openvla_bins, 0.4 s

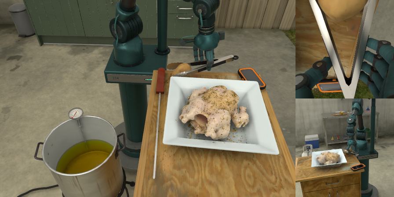R 250 -151 1032, 17 72 67, -8 -67 74, 48, tips 0 -30 144, 35 41 147, 12 38 147, -12 35 146, -35 33 146. Camera 1534, -3 -74 -67

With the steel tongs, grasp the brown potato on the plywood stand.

119 112 112 132 166 87 68 128 128 128 128 128 128 128 128 128 128 128 128 128 128 128
